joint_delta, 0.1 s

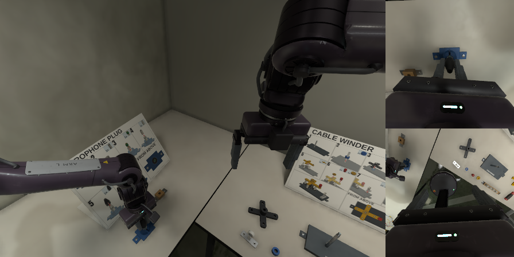R joints 146 35 -117 111 -84 44 157, 415 -154 1219, 0 0 -100, 0 -100 0, 110. L joints 90 38 -117 98 -64 -4 16, 456 183 856, 0 1 -100, -73 68 1, 23. Torso joints 781. Base. Camera 143 1 1508, 81 0 -58, 0 -100 0

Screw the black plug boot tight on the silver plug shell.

R500499499498499501498500 L531487455504533522243477 T499 B500500500
